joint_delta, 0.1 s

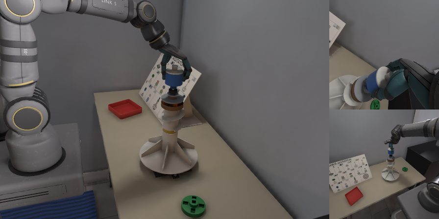R joints -7 -2 8 106 -25 46 43, 488 74 352, -1 -1 -100, 97 -26 0, 49, tips 13 7 105, 18 70 105, 3 69 105. Torso joints 498. Base. Camera 193 -678 657, 30 83 -47, 95 -31 5

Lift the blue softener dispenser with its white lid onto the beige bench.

R500497499476512523483485t504547483i499468491m501482495 B500500500
